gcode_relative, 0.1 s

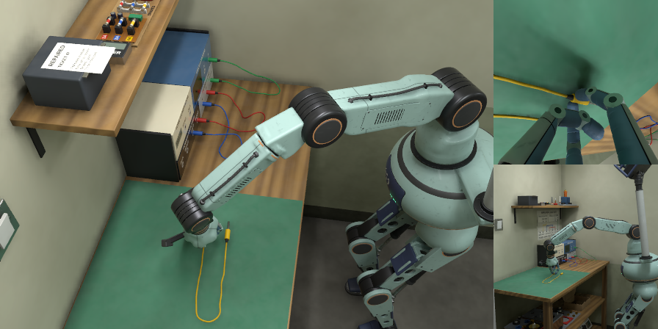R 604 112 13, -5 -33 -94, -16 -93 34, 18, tips 0 28 102, 12 1 143, -11 1 143. Base. Camera 537 906 1211, -4 -66 -75, -100 9 -2

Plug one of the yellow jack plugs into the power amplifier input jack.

G91 G1 X0.0 Y-0.1 Z3.3 A0.0 B0.0 C0.0 S2.8
